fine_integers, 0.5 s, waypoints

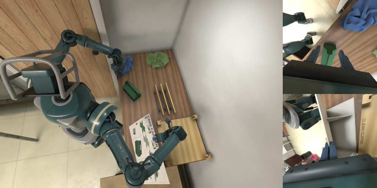R 129 -512 254, -28 42 -86, 62 -61 -50, 3. L 454 -23 198, -3 -5 -100, 94 -35 -1, 60. Base. Camera -24 -460 1179, 37 18 -91, 51 -86 4
12908,-51232,25402,-24327,-9775,1510,282,45351,-2296,19842,25587,17816,-830,6031,0,0,0

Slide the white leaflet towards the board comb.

20784,-43185,25351,-24297,-9751,1515,0,45360,-2280,19829,25585,17813,-837,6031,7,8,-5
